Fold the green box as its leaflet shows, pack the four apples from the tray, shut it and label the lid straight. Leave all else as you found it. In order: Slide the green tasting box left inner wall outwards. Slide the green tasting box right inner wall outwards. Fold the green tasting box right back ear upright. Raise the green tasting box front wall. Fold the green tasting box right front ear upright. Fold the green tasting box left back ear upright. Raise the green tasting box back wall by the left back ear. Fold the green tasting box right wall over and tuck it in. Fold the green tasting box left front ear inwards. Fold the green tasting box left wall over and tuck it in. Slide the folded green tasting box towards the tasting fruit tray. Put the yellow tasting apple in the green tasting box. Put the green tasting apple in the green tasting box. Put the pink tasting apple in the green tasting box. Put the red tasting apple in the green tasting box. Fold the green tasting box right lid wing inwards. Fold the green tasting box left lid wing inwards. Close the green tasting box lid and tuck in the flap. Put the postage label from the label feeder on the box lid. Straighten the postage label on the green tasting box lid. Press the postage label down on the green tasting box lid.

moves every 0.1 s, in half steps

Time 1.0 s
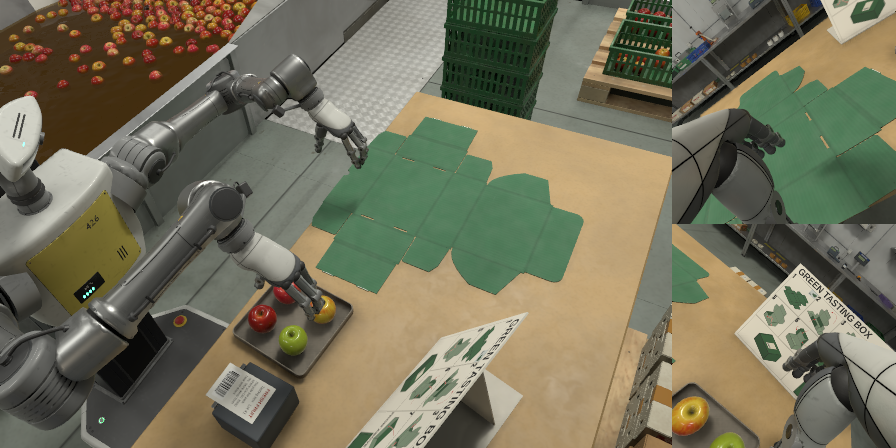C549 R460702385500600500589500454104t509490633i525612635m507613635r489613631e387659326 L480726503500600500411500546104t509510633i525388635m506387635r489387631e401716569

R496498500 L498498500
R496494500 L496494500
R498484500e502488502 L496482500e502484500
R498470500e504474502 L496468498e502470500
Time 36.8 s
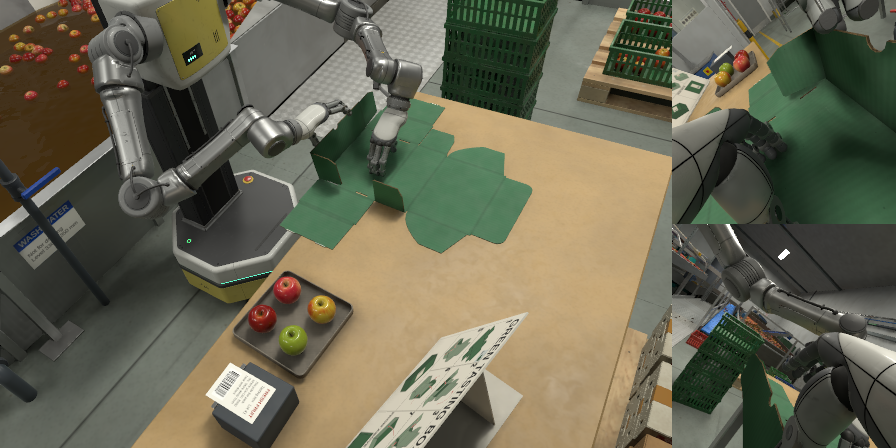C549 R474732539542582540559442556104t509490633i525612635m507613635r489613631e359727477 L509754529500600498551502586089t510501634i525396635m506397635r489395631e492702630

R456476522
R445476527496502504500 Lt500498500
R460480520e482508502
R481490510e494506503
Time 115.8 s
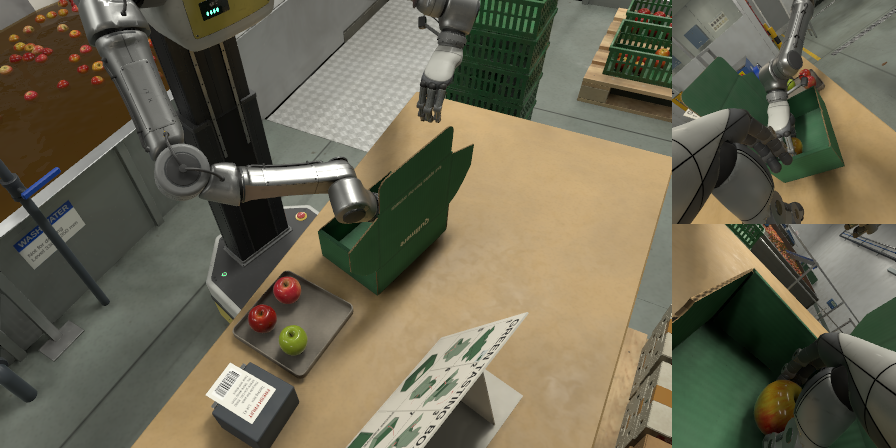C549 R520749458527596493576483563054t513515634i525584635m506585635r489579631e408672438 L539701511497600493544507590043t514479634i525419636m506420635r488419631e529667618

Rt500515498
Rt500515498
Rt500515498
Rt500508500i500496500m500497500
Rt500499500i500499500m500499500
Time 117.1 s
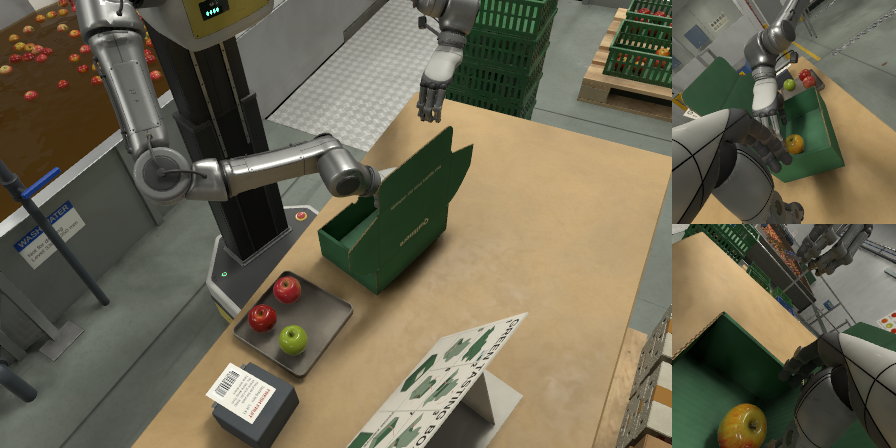C549 R517728458527596492577483562075t511505634i525596635m506596636r489595632e401669432 L539701511497600493544507590043t514479634i525419636m506420635r488419631e529667618

R431440483502510500500
R410460471502516502500r500502500
R397476464500518502500
R392482459500520502500t500501500e392504499
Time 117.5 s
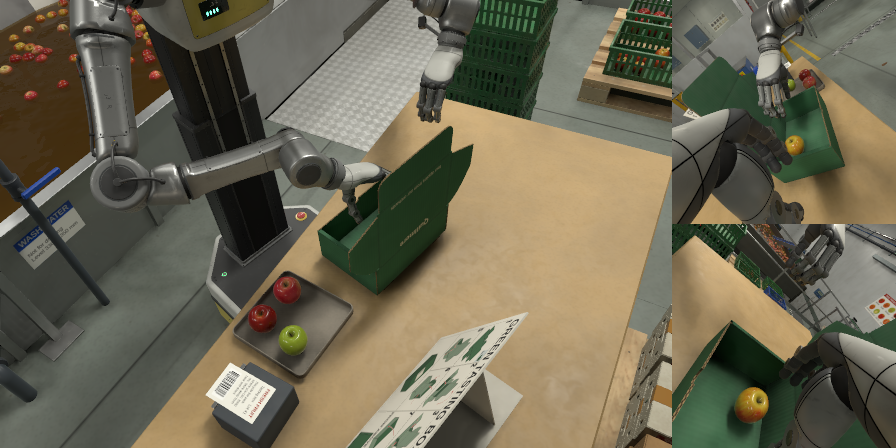C549 R498719452526596490583483553079t511503634i525598635m506598636r489599631e383669428 L539701511497600493544507590043t514479634i525419636m506420635r488419631e529667618

R396488453500522504500e395500504
R403492448500524504500e403496506
R413500441500526504500
R422506432500528504500
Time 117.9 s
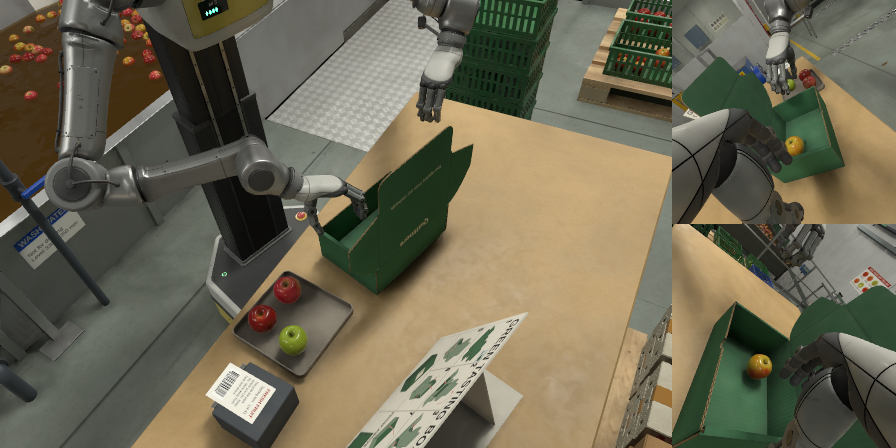C549 R479718441521597485592485537078t511504634i525598635m506598636r489599631e361669430 L538701511497600493544507590043t514479634i525419636m506420635r488419631e529667618

R433512425500532504500
R442518418500534504500
R451526411500536504500
R457530403500538504500
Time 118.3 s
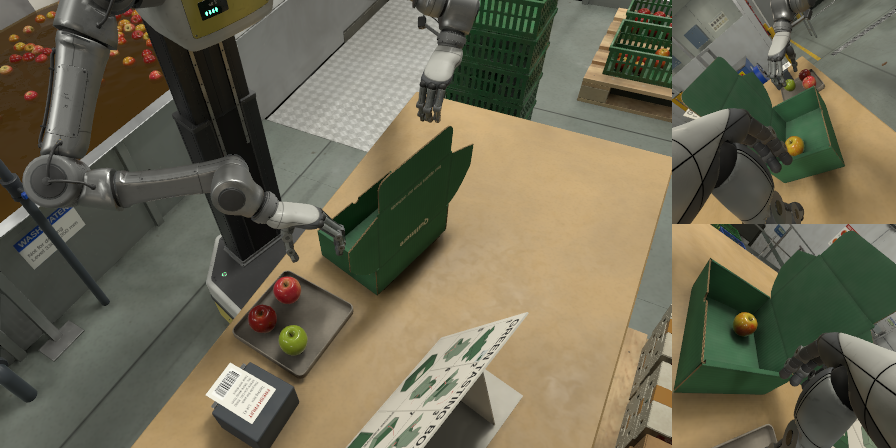C549 R468723422514597482598488513078t511504634i525598635m506598636r489599632e350669433 L538701511497600493544507590043t514479634i525419636m506420635r488419631e529667618

R462532400498540504500
R464532400497542506500
R464526402497540506500
R463512406498536504500
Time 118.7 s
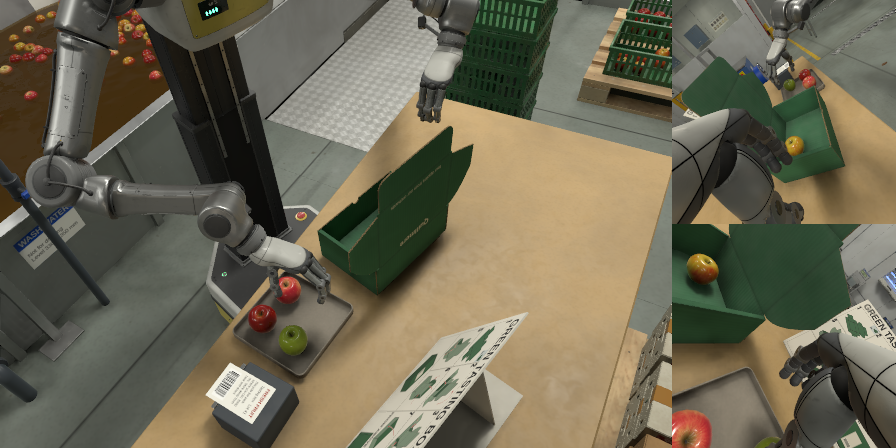C549 R460728401505597478598491485078t511504634i525598635m506598636r489599632e348672437 L538701511497600494544507590043t514479634i525419636m506420635r488419631e529667618

R466498416498528502500
R473490431498520502500
R482502454498512502500
R492528479
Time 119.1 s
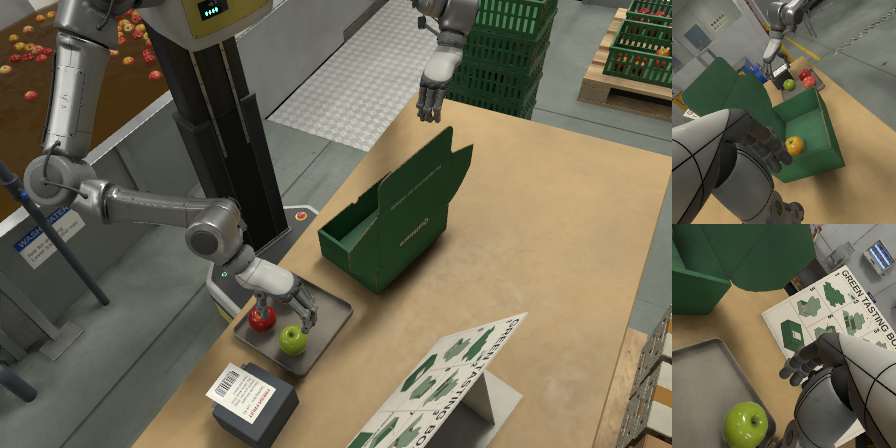C549 R455729388501597477596492473078t511504634i525598635m506598636r489599632e348671436 L538701511497600494544507590043t514479634i525419636m506420635r488419631e529667618

R496536496
R498520502
hold
hold
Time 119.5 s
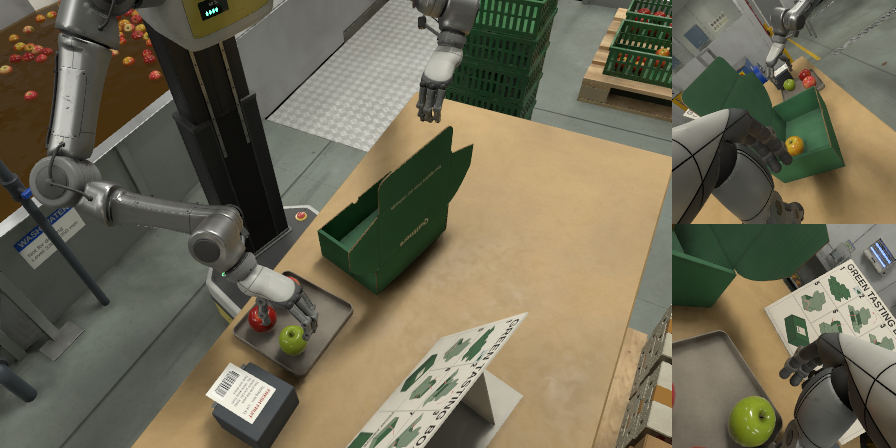C549 R455733388501597477596492473078t511504634i525598635m506598636r489599632e349673438 L538701511497600494544507590043t514479634i525419636m506420635r488419631e529667618

R504534504t500501500i500498500m500498500r500499500
R505568507t501505500i500495500m500495500r500495500
R504578500t501508500i500491500m500492500r500492500
R503562492t502510500i500490500m500490500r500490500
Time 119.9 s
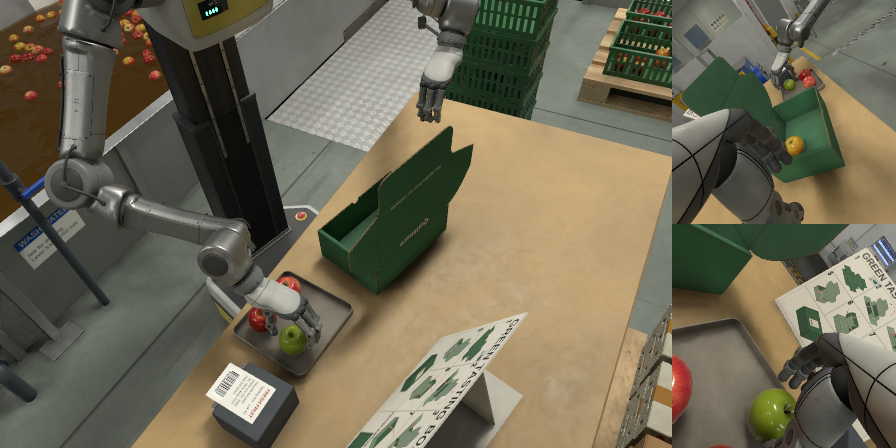C549 R456746388501597477596492473066t512510634i525591635m506592636r489593631e353678441 L538701511497600494544507590043t514479634i525419636m506420635r488419631e529667618

R501536494t502510500i500489500m500489500r500490500
Rt500499500i500489500m500489500r500489500
Rt500501500i499500500m500500499r500494500
Rt500509500i499501500m500500499
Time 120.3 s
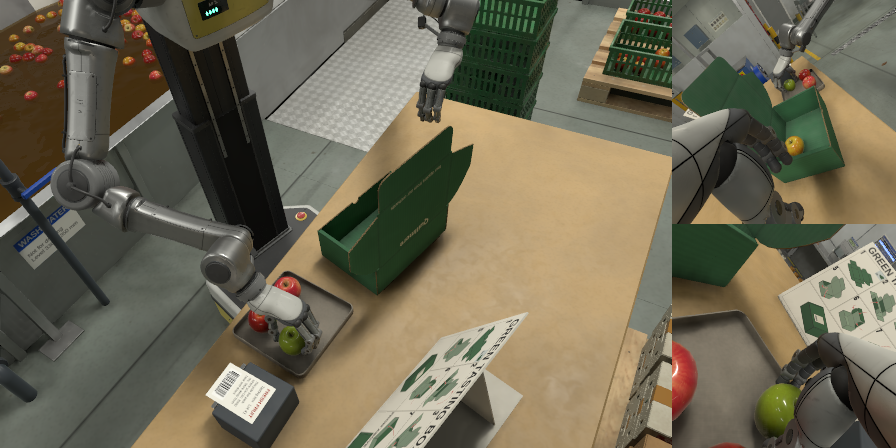C549 R456749387501597477596492473058t512511634i525583636m506586636r489582632e355679442 L538701511497600493544507590043t514479634i525419636m506420635r488419631e529667618

Rt501517499i500500499
Rt501515498i500494499m500497499
Rt501514498i500490499m500492499
Rt500512499i499489499m500490499r500497500
R498492500t500513499m500491499
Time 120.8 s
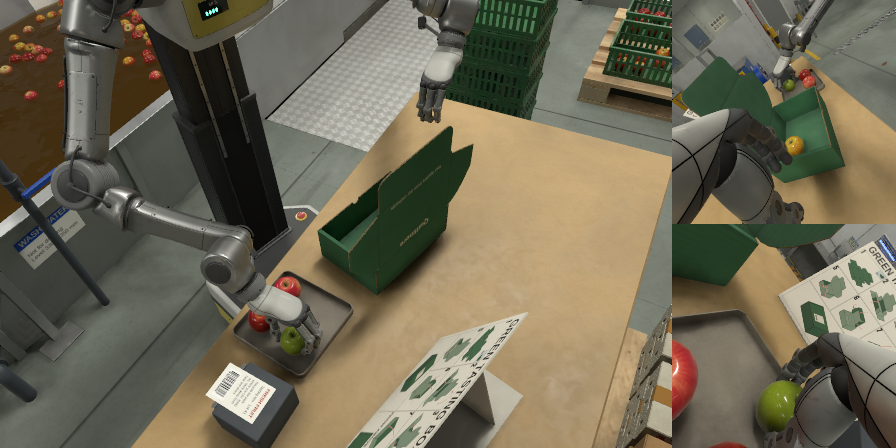C549 R456749387501597477596492473054t513515634i525584635m507587635r489581632e355679442 L538701511497600494544507590043t514479634i525419636m506420635r488419631e529667618

R498472502t500514498i499491499m500493499
R498444502t501516498i499493499
R500414502t501516498
R502394502t501515498
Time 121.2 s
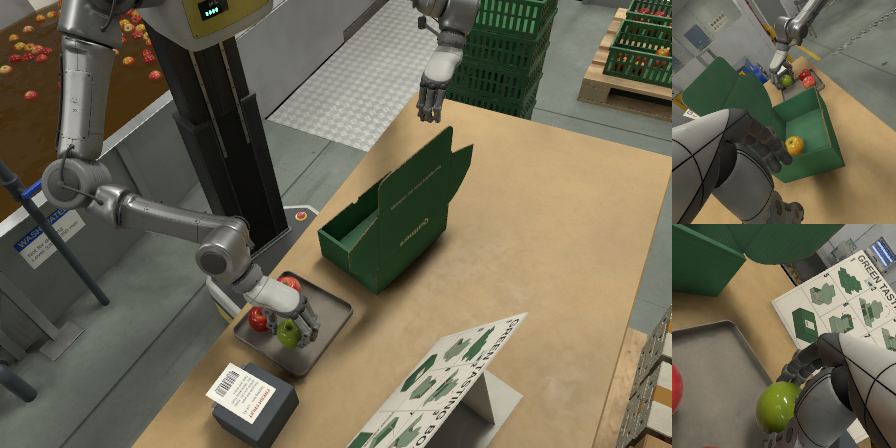C549 R456739387501597477596492472054t513515634i524583635m507586636r489579632e352676439 L538701511497600494544507590043t514479634i525419636m506420635r488419631e529667618

R510384503500498500500t501515498
R518386506500496500500t501515498
R525390511500494500500t501515498
R526396517502494500500t501515498
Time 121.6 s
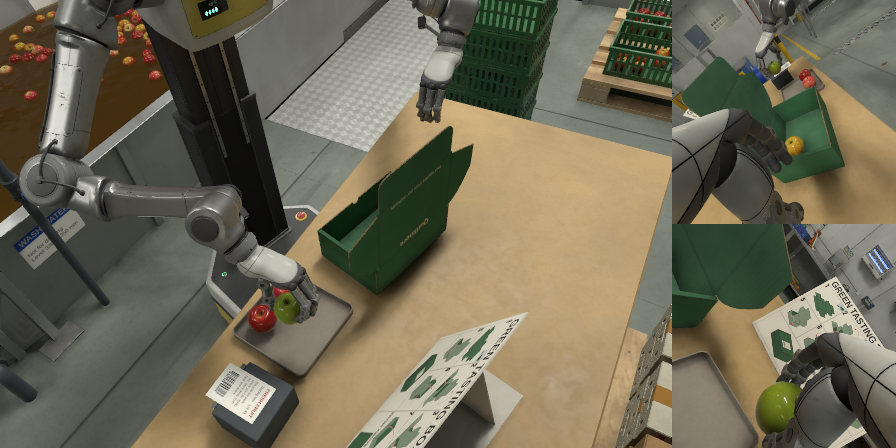C549 R459716388502597476596492475054t513515634i524583635m507586636r489579632e350667432 L538701511497600494544507590043t514479634i525419636m506420635r488419631e529667618

R527412533502490500500t501515498
R529432555500486500500t501515498
R527458577500482500500t500515498
R527474595500480500500t500515498
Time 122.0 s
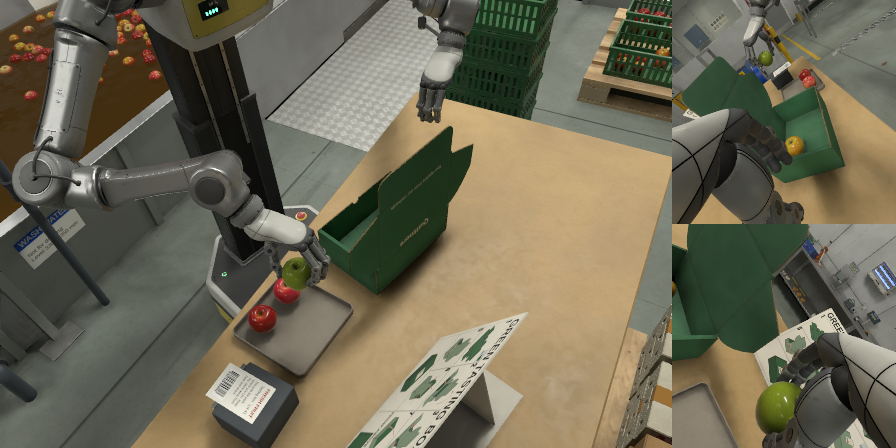C549 R465701399504597477598492484054t513515634i524583635m507586636r489579632e352662427 L538701511497600494544507590043t514479634i525419636m506420635r488419631e529667618

R526486607500478500500t500515498
R525492611500476500500t500515498
R528498607502474500500t500515498
R530502601502474500500t500515498
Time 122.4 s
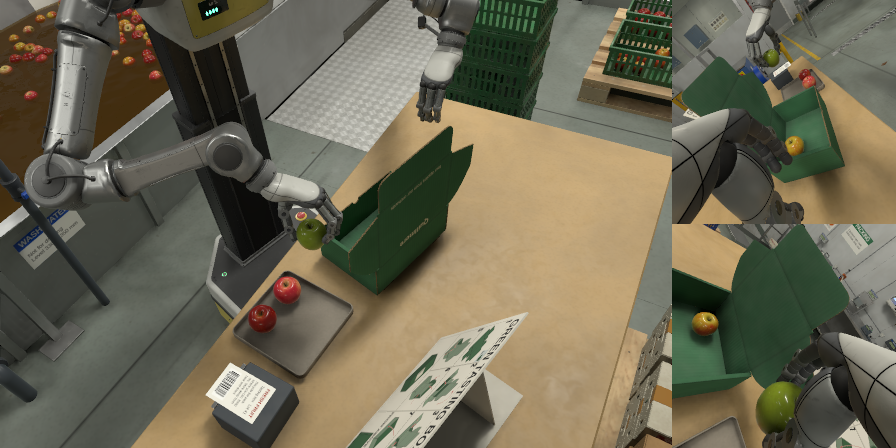C549 R471700421508597477600492501054t513515634i524583635m507586636r489579632e355666429 L538701511497600494544507590043t514479634i525419636m506420635r488419631e529667618

R537512588502472500500t500515498
R543522573502470500500t500515498
R553534555502466500500t500515498
R558546542500464500500t500515498
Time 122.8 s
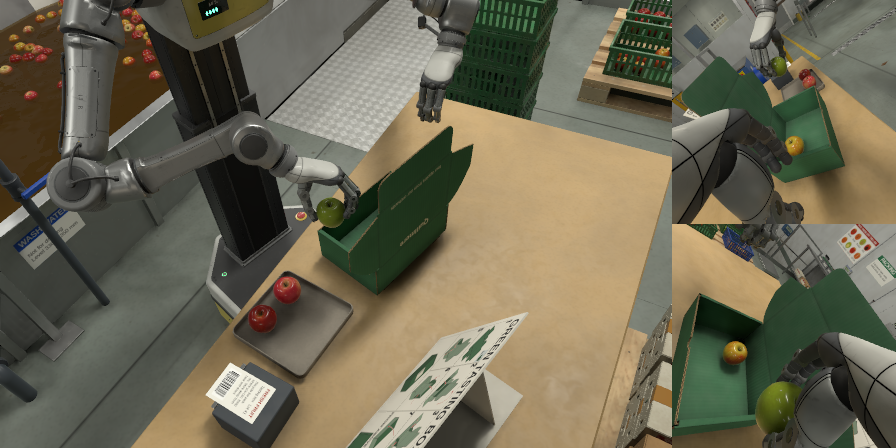C549 R480704437512597480597493522054t513515634i524583635m507586636r489579632e364669429 L538701511497600494544507590043t514479634i525419636m506420635r488419631e529667618

R565556529500462498500t500515498
R569564515500462498500t500515498
R564570506502466498500t500515498
R556578504502470498500t500515498i500493499
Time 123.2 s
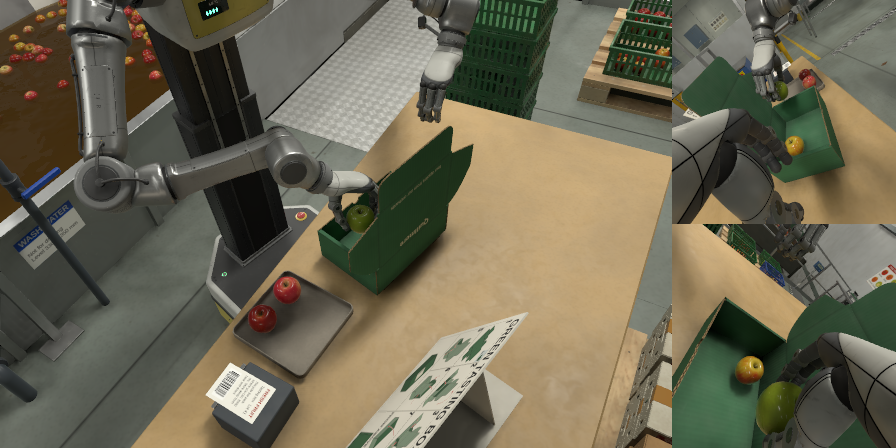C549 R495718441517597484588493547054t513515634i524583635m507586636r489579632e378667427 L539701511497600494544507590043t514479634i525419636m506420635r488419631e529667618

R542588498500480498500t500515498
R529596493500488500500t500515498
R515598491t500515498
R507588491t500515498
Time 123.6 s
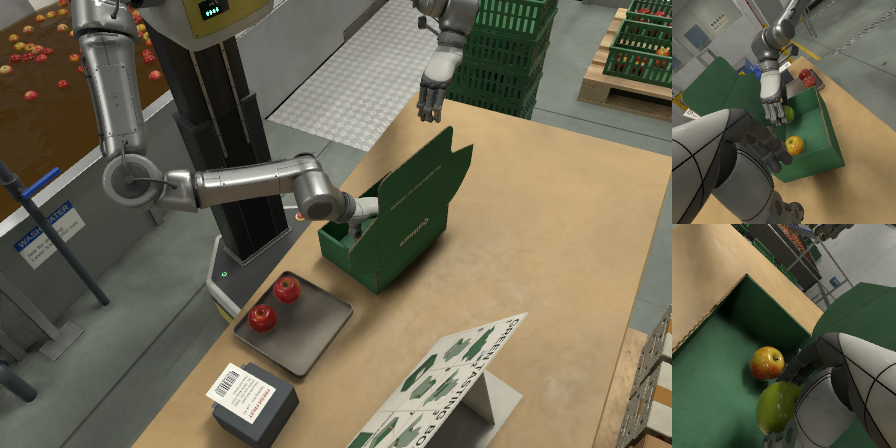C549 R502738441518597487582493556054t513515634i525583635m507586636r489579632e389669429 L539701511497600494544507590043t514479634i525419636m506420635r488419631e529667618

R501570494t500515498
R496546496t500515498
R496522500t500515498
R496506500t500515498
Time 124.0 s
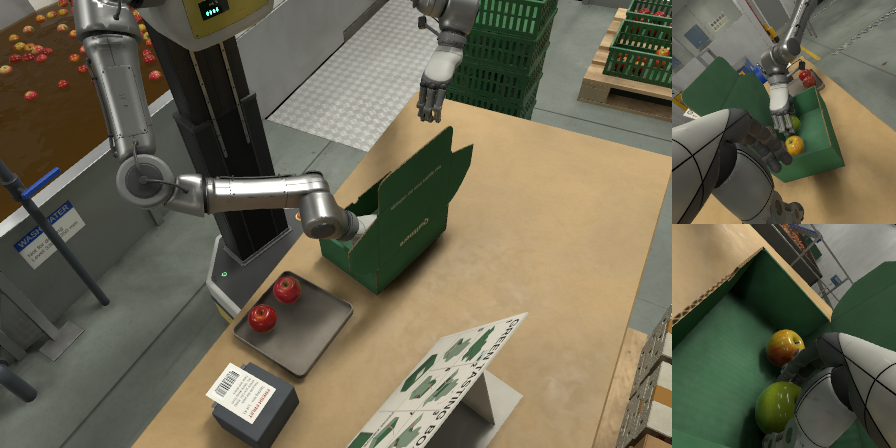C549 R503749440518597486582493556054t513515634i525583635m507586636r489579632e392672433 L539701511497600493544507590043t514479634i525419636m506420635r488419631e529667619

Rt500515498
Rt500515498
Rt500515498
Rt500515498
Rt500508500i500496500m500497500
Rt500499500i500499500m500499500
R498494500i500501500m500501500r500501500
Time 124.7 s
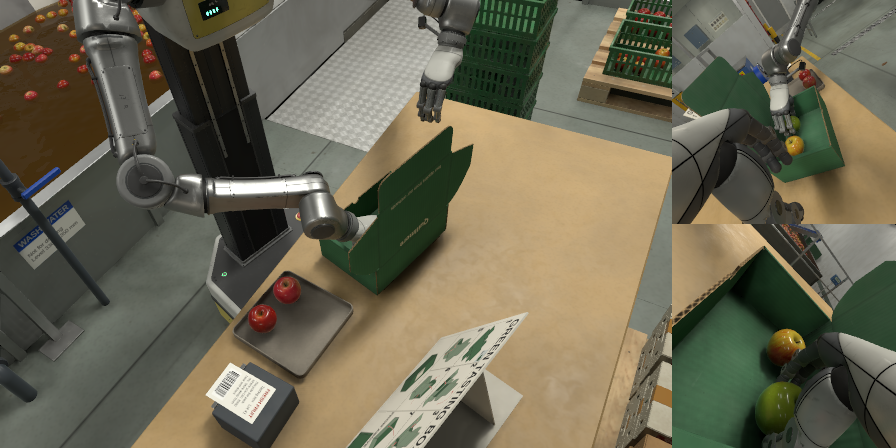C549 R503749440518597486582493556056t512513634i525583636m507586636r489579632e391672433 L539701511497600493544507590043t514479634i525419636m506420635r488419631e529667618

R498492500
R498478502t500501500i500501500m500501500r500502500
R496454504t500499500i500501500m500501500r500502500
R493426505t499496500i500506500m500505500r500506500
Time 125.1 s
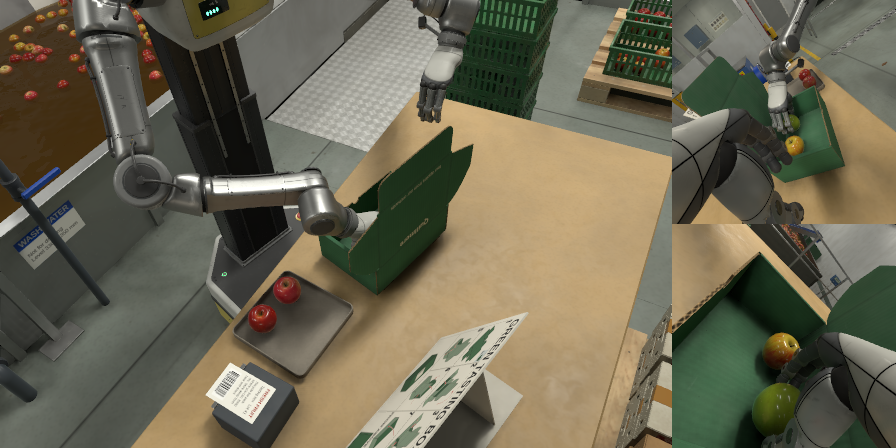C549 R503744440518597486582493556059t512512634i525585636m507588636r489581632e390671432 L539701511497600493544507590043t514479634i525419636m506420635r488419631e529667618

R489404509t499493500i499511500m500508500r500512500
R483392508502500500500t499491500i500512500m500510500r500516500
R479386508506500501500t499493500i500509500m500508500r500514500
R471392505510500501500
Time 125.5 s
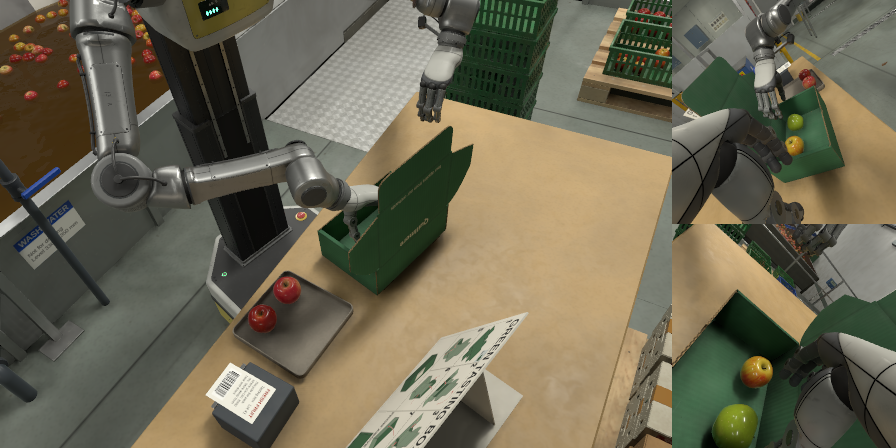C549 R500723442518597487583492556079t511503634i525598636m507598636r489597632e385665425 L539701511497600493544507590043t514479634i525419636m506420635r488419631e529667618

R458408500516500502500
R439444488518500502500
R416484476516500502500
R401518468516500502500
